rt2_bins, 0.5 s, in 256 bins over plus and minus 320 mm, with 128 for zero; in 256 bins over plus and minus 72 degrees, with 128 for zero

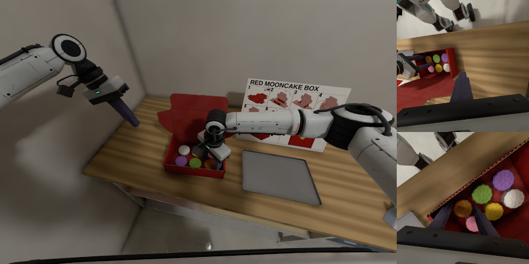R 432 -65 824, 0 0 -100, 81 59 0, 64. L 522 229 1001, -5 -34 -94, 15 93 -34, 0. Base. Head -2 48. Camera 149 -2 1355, 67 -2 -74, -3 -100 0

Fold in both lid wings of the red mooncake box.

0 130 129 145 128 128 128 128 128 128 128 128 128 128 254 128 128 128 128 128
